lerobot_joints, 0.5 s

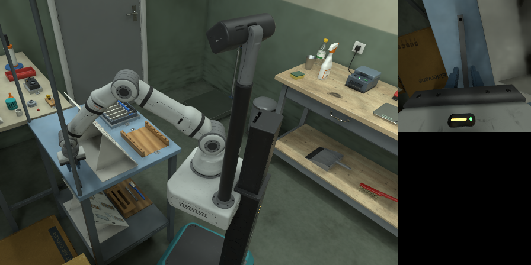R joints -27 51 90 -24 33 -100, 641 238 29, 21 -14 -97, -55 -83 0, 28. Torso joints 571. Base. Camera -288 942 1071, 32 -73 -60, -89 -45 7
{"j1.pos": -26.8, "j2.pos": 51.5, "j3.pos": 89.9, "j4.pos": -23.9, "j5.pos": 33.4, "j6.pos": -100.2, "grip.pos": 25, "t1.pos": 570.8, "forward.pos": 0.0, "left.pos": 0.0, "turn_left.pos": 0.0}

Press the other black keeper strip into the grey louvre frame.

{"j1.pos": -26.6, "j2.pos": 52.6, "j3.pos": 89.7, "j4.pos": -24.4, "j5.pos": 32.5, "j6.pos": -99.8, "grip.pos": 25, "t1.pos": 570.8, "forward.pos": 0.0, "left.pos": 0.0, "turn_left.pos": 0.0}
